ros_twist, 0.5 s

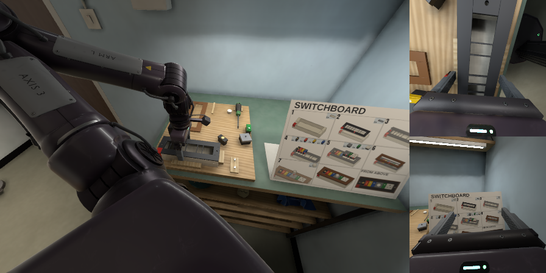R 497 -157 1145, 87 49 -7, 50 -86 11, 110. L 262 385 928, -1 0 -100, -74 -67 1, 101. Base. Head 50 47. Camera 104 63 1365, 43 53 -73, 77 -64 0

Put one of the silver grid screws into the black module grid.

right_twist: {linear: {x: -0.001, y: 0.000, z: 0.000}, angular: {x: 0.00, y: 0.00, z: 0.00}}
right_gripper: {position: 0.110}
left_twist: {linear: {x: -0.001, y: -0.002, z: 0.012}, angular: {x: 0.00, y: 0.00, z: 0.01}}
left_gripper: {position: 0.101}
cmd_vel: {linear: {x: 0.000, y: 0.000}, angular: {z: 0.000}}
head: {pan: 0.00, tilt: 0.00}
